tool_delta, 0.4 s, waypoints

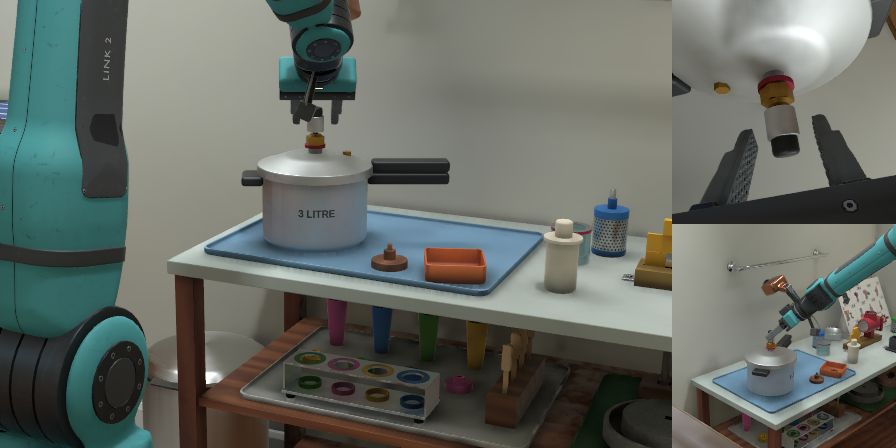R -28 283 1650, -4 68 73, -100 0 -5, 48. Camera 488, 0 27 96, 100 -1 0

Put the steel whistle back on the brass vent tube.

R482500437502500502500
